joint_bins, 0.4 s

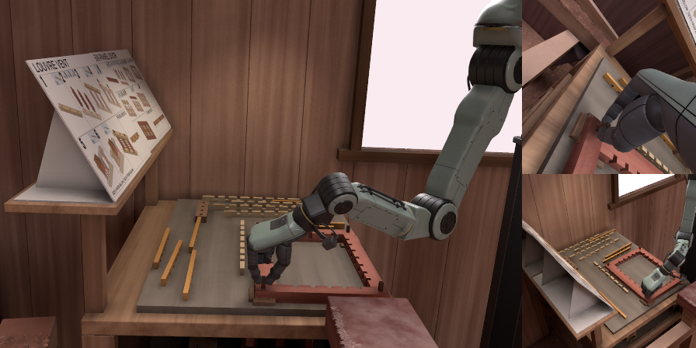R joints -31 22 92 -33 -84 25, 663 213 73, 7 -26 -96, 99 -7 9, 0, tips 20 42 148, 22 65 150, 8 54 76, -14 51 67. Torso joints 612. Base. Camera 764 1267 592, -8 -96 -26, -100 7 5

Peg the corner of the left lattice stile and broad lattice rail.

128 127 126 128 130 129 0 127 123 129 127 134 129 128 128 128 128 128 128 128 128 128 128
